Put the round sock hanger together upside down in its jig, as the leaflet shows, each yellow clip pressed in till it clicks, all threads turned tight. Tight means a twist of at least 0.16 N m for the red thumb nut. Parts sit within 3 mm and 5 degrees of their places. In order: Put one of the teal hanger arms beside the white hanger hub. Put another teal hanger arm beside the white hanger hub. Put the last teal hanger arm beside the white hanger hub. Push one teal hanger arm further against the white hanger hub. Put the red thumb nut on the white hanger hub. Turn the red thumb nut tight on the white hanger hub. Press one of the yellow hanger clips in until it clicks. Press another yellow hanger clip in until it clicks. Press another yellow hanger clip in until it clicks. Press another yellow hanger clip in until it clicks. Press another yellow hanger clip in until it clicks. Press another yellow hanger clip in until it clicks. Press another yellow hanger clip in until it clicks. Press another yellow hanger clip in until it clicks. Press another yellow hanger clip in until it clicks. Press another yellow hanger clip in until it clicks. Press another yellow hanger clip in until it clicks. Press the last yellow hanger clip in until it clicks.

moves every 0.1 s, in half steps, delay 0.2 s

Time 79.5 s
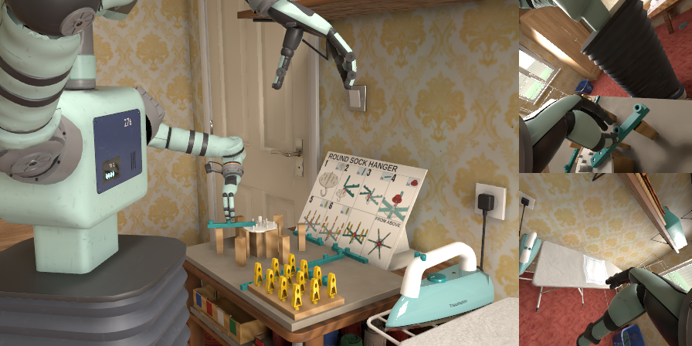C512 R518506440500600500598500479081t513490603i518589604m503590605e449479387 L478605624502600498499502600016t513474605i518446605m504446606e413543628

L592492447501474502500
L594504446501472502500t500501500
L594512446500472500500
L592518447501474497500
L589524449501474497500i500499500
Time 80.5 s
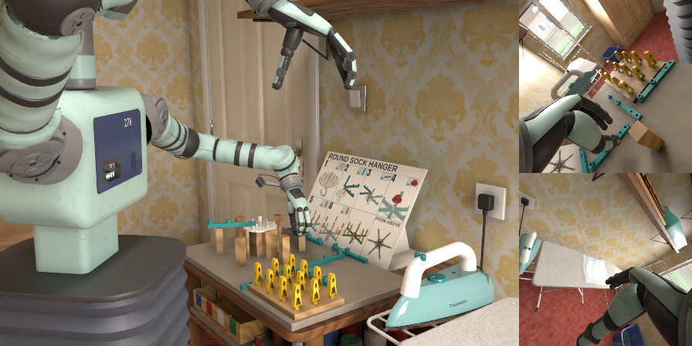C512 R518506439500600500598500479081t513490603i518589604m503590605e448479387 L526613597499600499453500588020t513477605i518444605m504445606e446553627

L512544489
L500524496
hold
hold
L499496498
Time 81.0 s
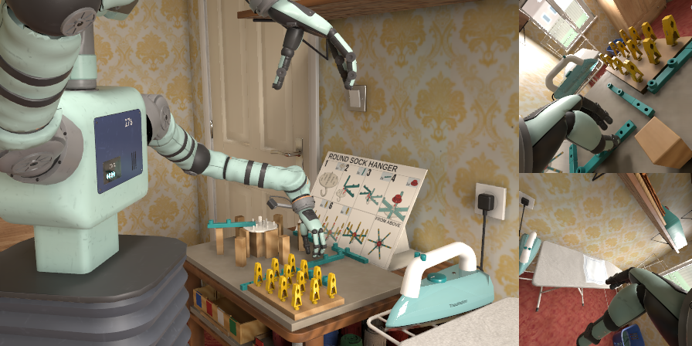C512 R518506439500600500598500479081t513490603i518589604m503590605e448479387 L532626593499600500448500585020t513477605i518444605m504445606e453563620

hold
hold
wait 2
L494472501
L485446506
L463434516
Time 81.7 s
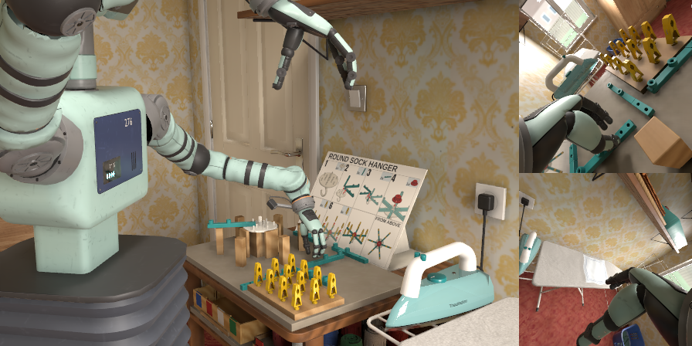C512 R518506439500600500598500479081t513490603i518589604m503590605e448479387 L533626593500600500448500585020t513477605i518444605m504445606e453563620

L442430528
L427436537
L418446542
L415454544500510500500
L413462545500522500500
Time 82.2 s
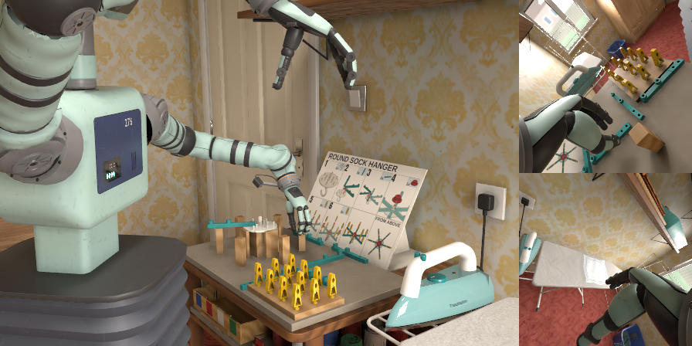C512 R518506439500600500598500479081t513490603i518589604m503590605e448479387 L521609599500600500448500585020t513477605i518444605m504445606e441550628

L409470547499530503500
L408476548499534503500
L408482548499536503500
L406490549499536503500
L410502549501536502500
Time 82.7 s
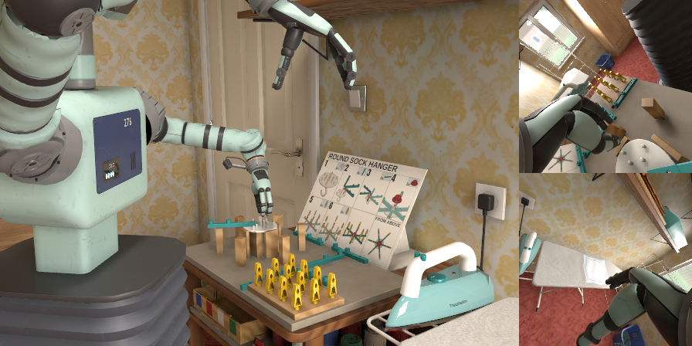C512 R518506439500600500598500479081t513490603i518589604m503590605e449479387 L497600612501600500466500594020t513477605i518444605m504445606e421541630

L418516542501534502500
L444526527501524502500
L475530512499514503500
L491518505
L497504499
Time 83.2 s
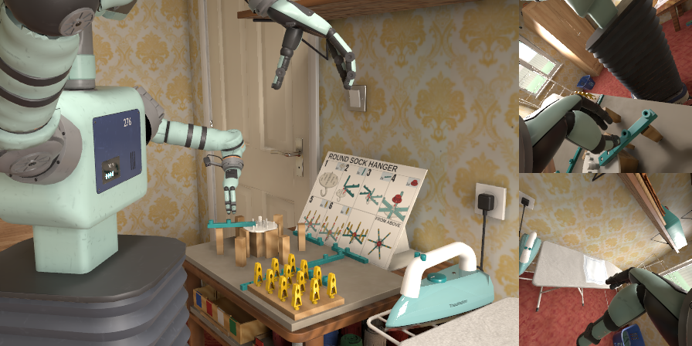C512 R518506439500600500598500479081t513490603i518589604m503590605e449479387 L476603624501600500496500600020t513477605i518444605m504445606e411540629

hold
L496496498
hold
hold
hold
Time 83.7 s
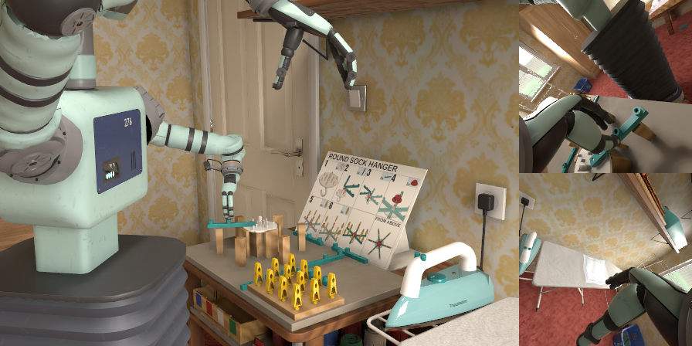C512 R518506439500600500598500479081t513490603i518589604m503590605e448479387 L475606625500600500498500600020t513477605i518444605m504445606e412541629

hold
L500510496
L499524494
L500526496
L498520497
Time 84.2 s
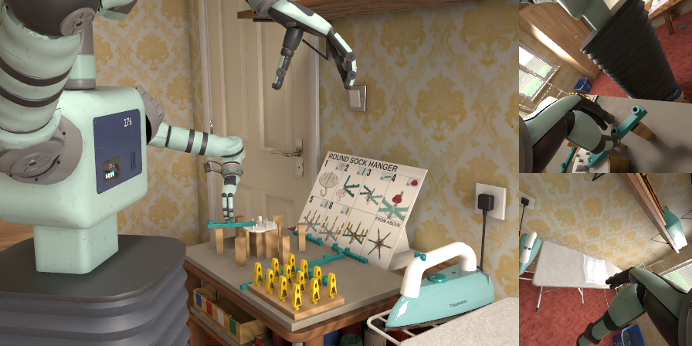C512 R518506439500600500598500479081t513490603i518589604m503590605e449479387 L475608624499600499498501600020t513477605i518444605m504445606e412542629

L499510498
hold
hold
hold
Lt500494500i500505500m500506500
L497498499
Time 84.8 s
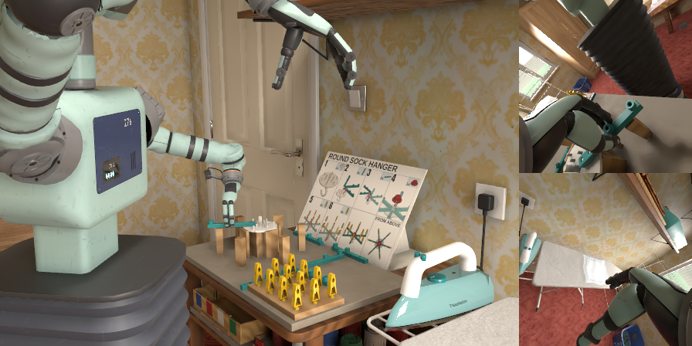C512 R518506439500600500598500479081t513490603i518589604m503590605e448479387 L476612624500600500498500600020t513477605i518444605m504445606e413546628

Lt500494500i500505500m500506500
Lt500499500i500505500m500501500
Lt500496499i500502500m500502499
Lt501490497i499505498m500504498
Lt502483494i499508496m500506497
L499494498t502482493i499510496m500507497
L499482498
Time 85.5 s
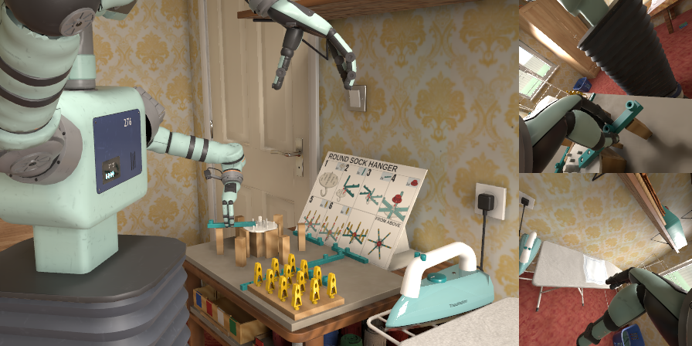C512 R518506439500600500598500479081t513490603i518589604m503590605e449479387 L475612624500600500498500600010t513472605i518449606m503449606e413546628

L498468497502500499500
L498466497
L497472495503498498500t501484494m501507497
L498492497
L497510499
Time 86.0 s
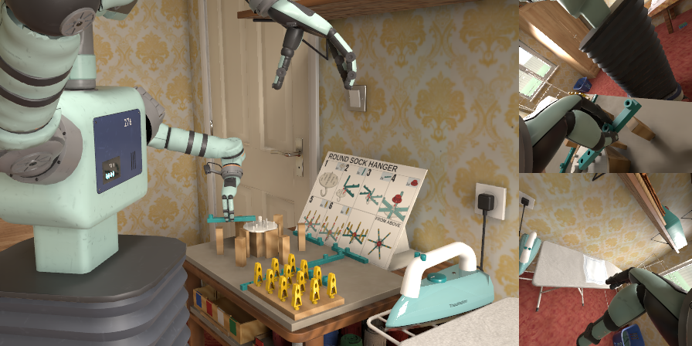C512 R518506439500600500598500479081t513490603i518589604m503590605e448479387 L475607624500600500498500600009t513471604i517449605m503449606e412542628

L499508498
L499500498
hold
hold
hold
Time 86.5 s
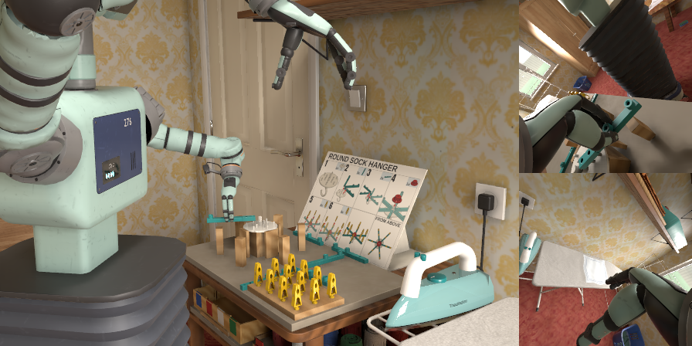C512 R518506440500600500598500479081t513490603i518589604m503590605e449479387 L475608624501600501497499600009t513471604i517449605m504449606e411543628

hold
hold
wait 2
L498502501496506500500
L499508503490510499500
L499508503493506500500
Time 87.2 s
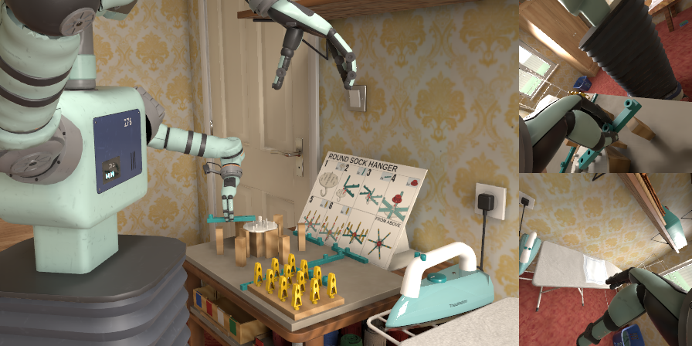C512 R518506439500600500598500479081t513490603i518589604m503590605e449479387 L475608624501600501498499600009t513471604i517449605m504449606e411543628

L497506499
L498508497
L498510497
L497506499
L499502498
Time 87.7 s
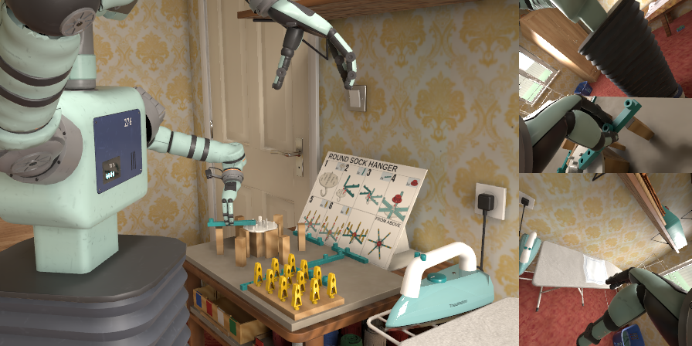C512 R518506439500600500598500479081t513490603i518589604m503590605e448479387 L476612624500600496502504600009t513471604i517449605m504449606e414545628

hold
hold
L497498499
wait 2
L499496498t500488496i500508497m500506498
Lt500496499i500503499m500502499
Lt500501500i500499500m500499500
L499492498t500501500
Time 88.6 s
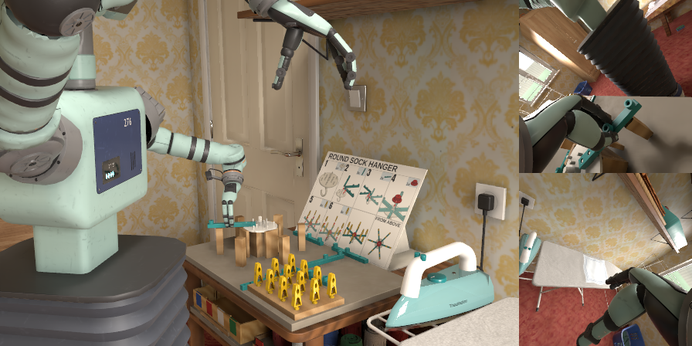C512 R518506439500600500598500479081t513490603i518589604m503590605e449479387 L476612624501600497502503600009t513471604i518449605m504449606e414546628

L499470498t500501500i500498500m500498500
L506448494500498500500t500502500i500498500m500498500
L535446477500490500500t500503500i500496500m500496500
L567458460500480500500t500503500i500498500
L585476451500474500500
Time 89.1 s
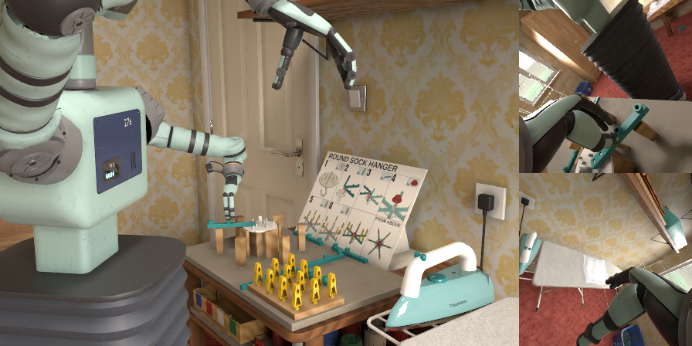C512 R518506439500600500598500479081t513490603i518589604m503590605e448479387 L477605623501600497500503600015t513474605i518446605m504447606e414542629

L595492448501474502500
L596504447500472500500t500501500
L592512447502472499500
L590518448502472499500
L589524447501472497500
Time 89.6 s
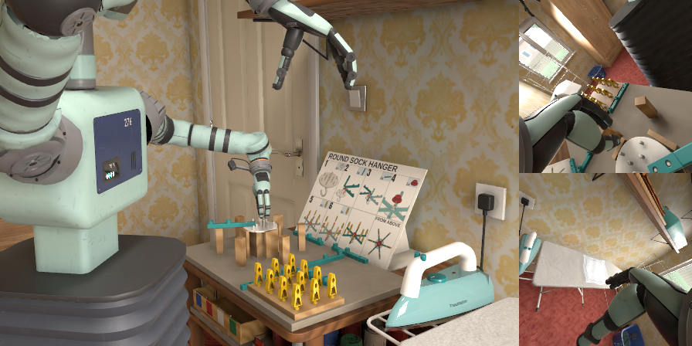C512 R518506439500600500598500479081t513490603i518589604m503590605e449479387 L502603610499600498476502597019t513476605i518445605m504444606e427543631

L586534449502474496500
L583544452503476498500
L573558458502478499500
L557566467501482497500
L534558478501490497500
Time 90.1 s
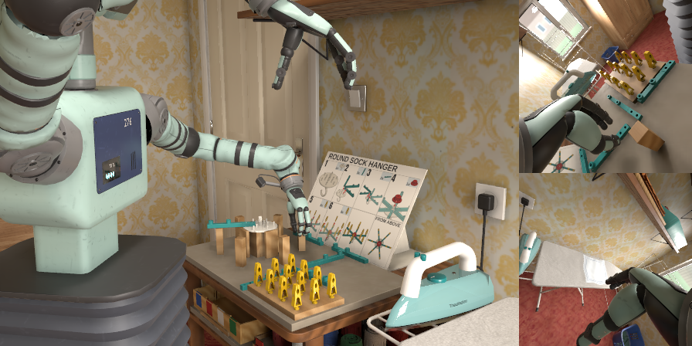C512 R518506439500600500598500479081t513490603i518589604m503590605e448479387 L526613597499600500454500589020t513477605i518445605m504444606e446552627

L512544489501496497500
L500524496
hold
hold
hold
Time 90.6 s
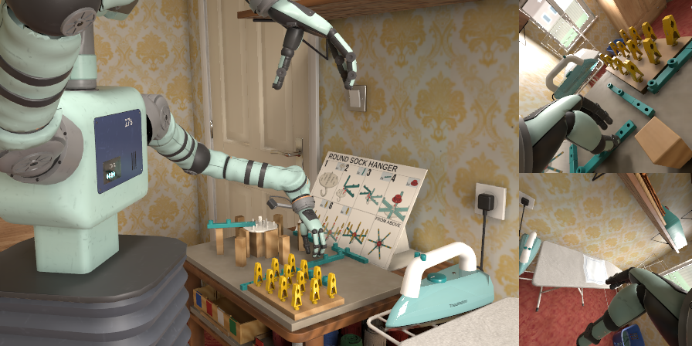C512 R518506439500600500598500479081t513490603i518589604m503590605e448479387 L532626593500600499448500585020t513477605i518445605m504444606e453563620

hold
hold
hold
hold
L494472501
L485446506
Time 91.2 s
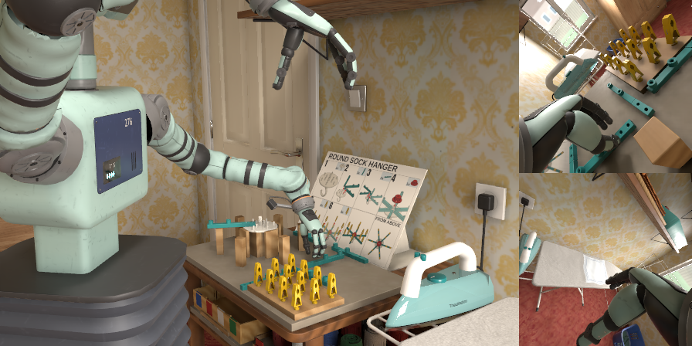C512 R518506439500600500598500479081t513490603i518589604m503590605e448479387 L533626593500600500448500585020t513477605i518445605m504444606e453563620

L463434516
L442430528
L427436537
L417446540
L414454542500510500500
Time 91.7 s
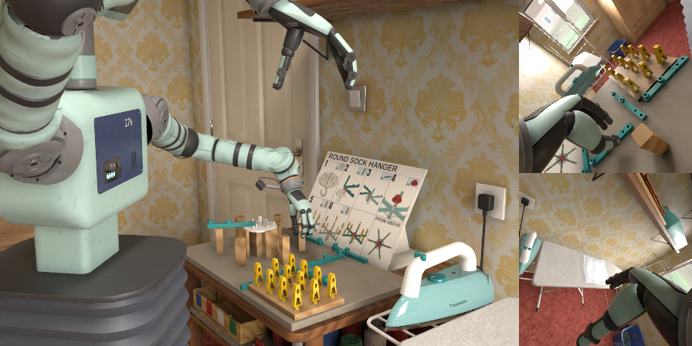C512 R518506439500600500598500479081t513490603i518589604m503590605e448479387 L523611598501600500448500585020t513477605i518445605m504444606e445553627

L413462545501522502500
L410470549499530503500
L408476548499534503500
L406482549499534503500
L406490549499534503500
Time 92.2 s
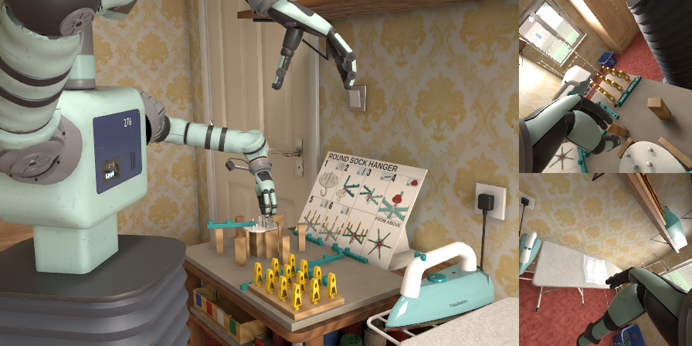C512 R518506439500600500598500479081t513490603i518589604m503590605e449479387 L500601611501600500463500593020t513477605i518445605m504444606e425541631

L409502547500534500500e456500491
L418514542500532500500e464514489
L444526527499524503500e483522491
L474530510501514502500
L492518502501506502500
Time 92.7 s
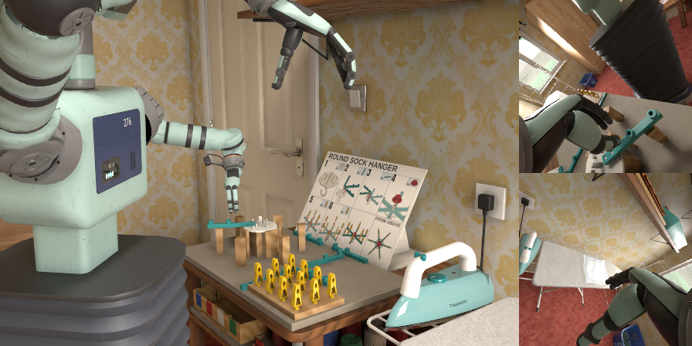C512 R518506439500600500598500479081t513490603i518589604m503590605e449479387 L477602624501600500493501600020t513477605i518445605m504444606e411541629

L497504499
hold
hold
hold
hold
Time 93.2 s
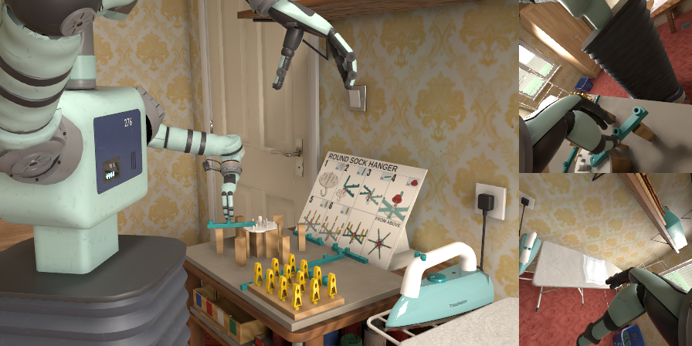C512 R518506439500600500598500479081t513490603i518589604m503590605e448479387 L475606624500600500497500600020t513477605i518445605m504444606e411544628

hold
hold
L498510497
L499524494
L499526494
L498520497
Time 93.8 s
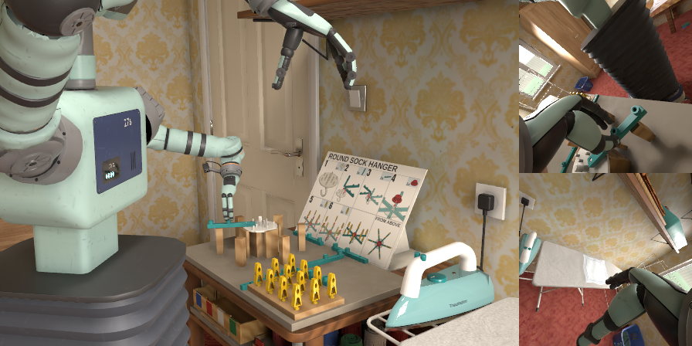C512 R518506439500600500598500479081t513490603i518589604m503590605e449479387 L475608624500600500497500600020t513477605i518445605m504444606e411544628

L499510498
hold
hold
hold
Lt500495500i500505500m500506499
L497498499
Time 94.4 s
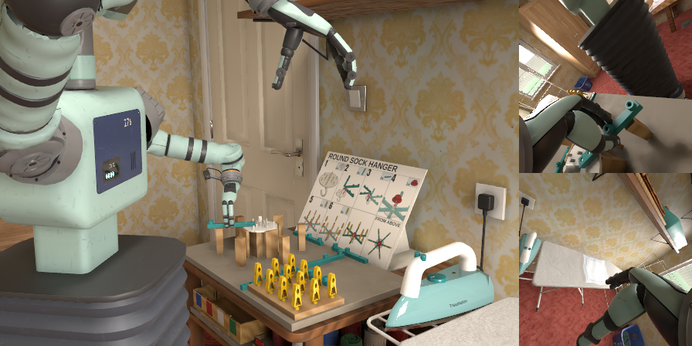C512 R518506439500600500598500479081t513490603i518589604m503590605e449479387 L475612624500600500497500600020t513477605i518445605m504444606e412548627

Lt500495500i500505500m500506500
Lt500495500i500506500m500505500
Lt500496499i500503499m500501499
Lt501490496i500506497m500502498
Lt502483494i499509496m500504498
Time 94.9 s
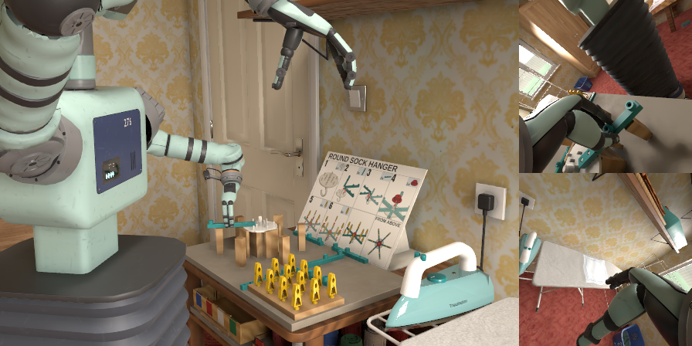C512 R518506439500600500598500479081t513490603i518589604m503590605e449479387 L475612624500600500497500600011t513473605i518450606m504450606e412548627

L499494498t502483494m500505498
L498480497i499510497
L498466497
L499466498502500499500i500511496
L499474498502502499500
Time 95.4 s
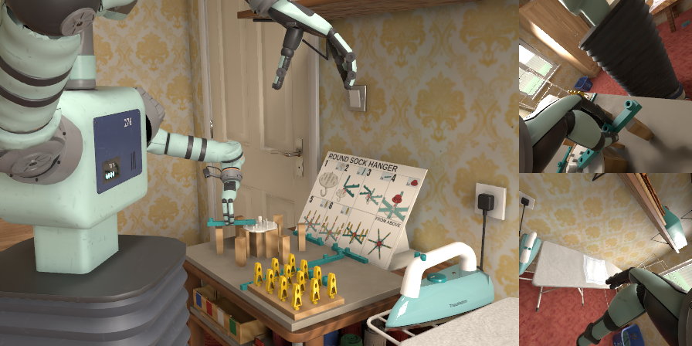C512 R518506440500600500598500479081t513490603i518589604m503590605e449479387 L475610624500600500497500600009t513471604i517450605m503449605e411547627

L499492498
L499508498
L499508498
hold
L497498499
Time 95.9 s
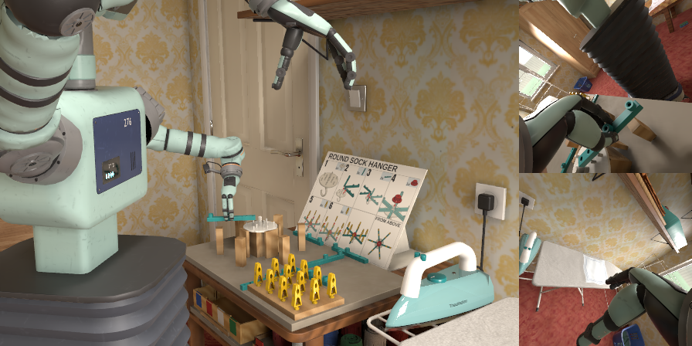C512 R518506439500600500598500479081t513490603i518589604m503590605e449479387 L475608624501600501498500600009t513471604i518450605m503449605e411545628

hold
hold
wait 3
L499496498502500499500
hold
hold
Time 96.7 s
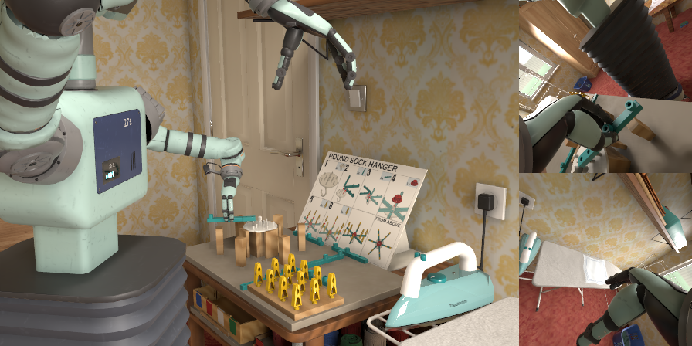C512 R518506439500600500598500479081t513490603i518589604m503590605e449479387 L475608624501600500498500600009t513471604i518450605m503449605e411545627

L497500499496500500500
L498504501491498501500
L500506500
L499506498
L497508499
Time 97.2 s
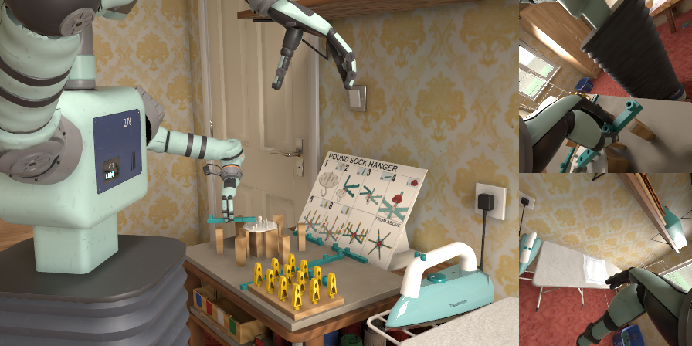C512 R518506439500600500598500479081t513490603i518589604m503590605e449479387 L475609624500600498497502600009t513471604i518450605m503449605e412546627

L499510498
L499506498
L499502498
L499500498
hold
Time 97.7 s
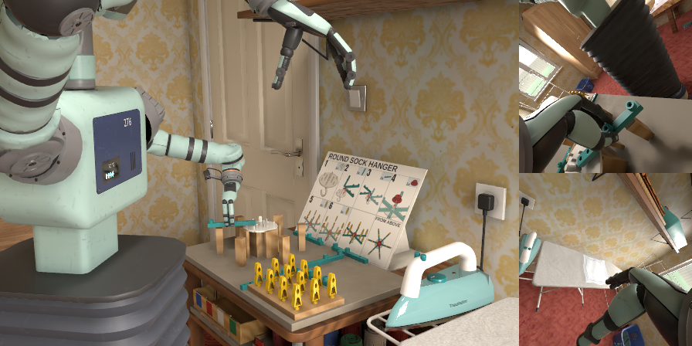C512 R518506439500600500598500479081t513490603i518589604m503590605e448479387 L476612624501600497497503600009t513471604i519450605m503449605e412548627

Lm500506497
hold
hold
L497494499t501492498i499505498m500503499
Lt500499500i500500501m501500500
Lt500501500i500499500m500499500
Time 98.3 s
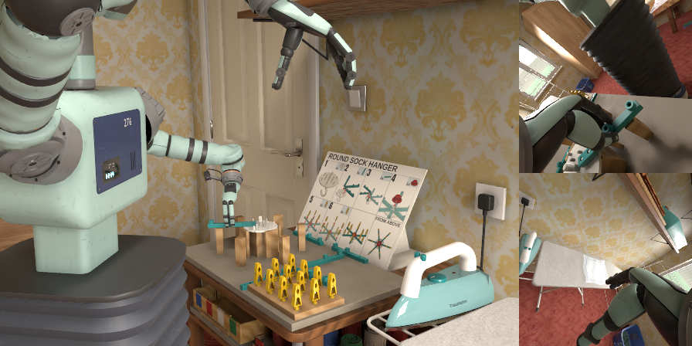C512 R518506439500600500598500479081t513490603i518589604m503590605e449479387 L476612624501600497497503600009t513471604i519450605m503450605e413548627

L499490498t500501500i500499500m500498500
L501468497t500502499i500498499m500498499
L505448493500498500500t500502500i500497500m500497500
L534448476500490500500t500503500i500497500
L569458460501482502500i500497500
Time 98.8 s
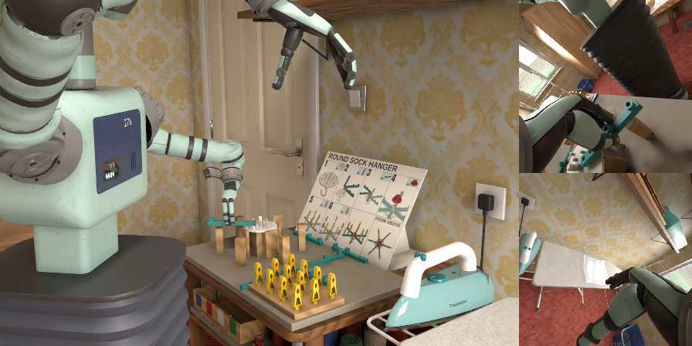C512 R518506440500600500598500479081t513490603i518589604m503590605e449479388 L476609624501600497497503600014t513474605i518448606m503447605e412546627

L588476452501478502500m500499500
L593494449500476500500
L594504446499474498500i499500500
L594512446502474499500
L592518447502476499500
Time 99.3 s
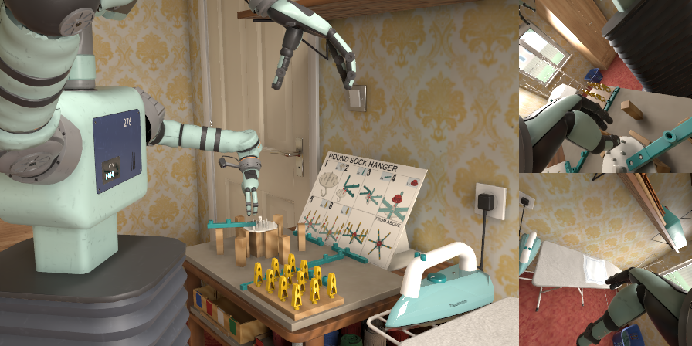C512 R518506439500600500598500479081t513490603i518589604m503590605e449479387 L494601614499600498481502598019t513477605i518444605m503445605e422544630

L589526449501476497500
L587534450502476496500
L583544452501476497500
L573558458501480497500
L556566465502484496500
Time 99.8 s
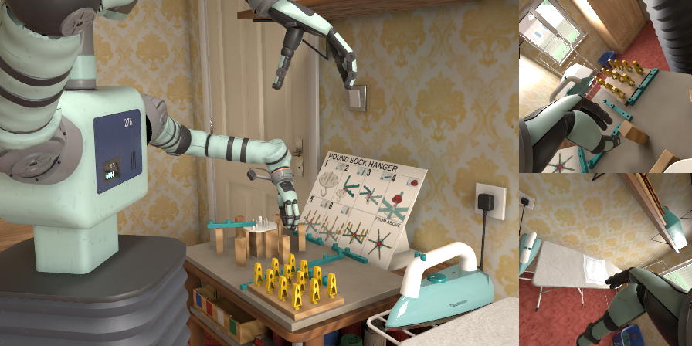C512 R518506439500600500598500479081t513490603i518589604m503590605e448479387 L519609600499600499459500591019t513477605i517445605m503445605e442552628

L534558478501490497500
L512544489
L500524496
hold
hold
